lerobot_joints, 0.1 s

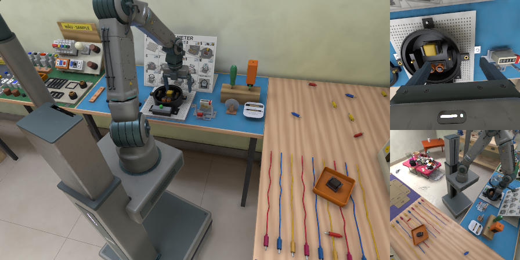R joints -33 22 -26 121 14 40 -17, 469 78 100, 0 0 -100, 26 -96 0, 105. Torso joints 456. Base. Camera -325 -519 824, 58 38 -72, 50 -87 -6
{"j1.pos": -32.7, "j2.pos": 21.6, "j3.pos": -25.6, "j4.pos": 120.9, "j5.pos": 14.1, "j6.pos": 40.2, "j7.pos": -17.5, "grip.pos": 95, "t1.pos": 455.8, "forward.pos": 0.0, "left.pos": 0.0, "turn_left.pos": 0.0}

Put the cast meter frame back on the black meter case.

{"j1.pos": -25.5, "j2.pos": 20.1, "j3.pos": -28.2, "j4.pos": 123.1, "j5.pos": 14.5, "j6.pos": 39.8, "j7.pos": -27.6, "grip.pos": 95, "t1.pos": 455.0, "forward.pos": 0.0, "left.pos": 0.0, "turn_left.pos": 0.0}
